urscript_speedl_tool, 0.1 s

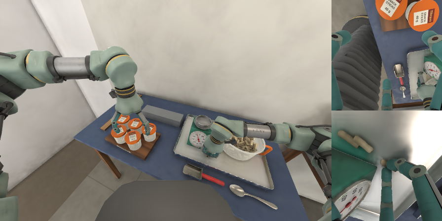R 236 567 313, 5 99 11, -50 12 -86, 74, tips 0 -117 122, 8 4 147, -8 4 147. L -127 340 310, 0 100 0, 9 0 100, 119, tips 0 68 147, 59 -33 147, -59 -34 147. Base. Head 0 40. Camera 1369, 0 65 76, 100 0 0

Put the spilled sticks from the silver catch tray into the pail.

speedl(in_tool([0.005, 0.000, 0.011, 0.00, 0.00, 0.00]), a=5) # right
rq_move(124) # right
set_thumb([0.000, 0.000, 0.000]) # right
set_index([0.000, 0.000, 0.000]) # right
set_middle([0.000, 0.000, 0.000]) # right
speedl(in_tool([0.000, 0.000, 0.000, 0.00, 0.00, 0.00]), a=5) # left
rq_move(40) # left
set_thumb([0.000, 0.000, 0.000]) # left
set_index([0.000, 0.000, 0.000]) # left
set_middle([0.000, 0.000, 0.000]) # left
set_base([0.000, 0.000, 0.00])
set_head([0.00, 0.00])
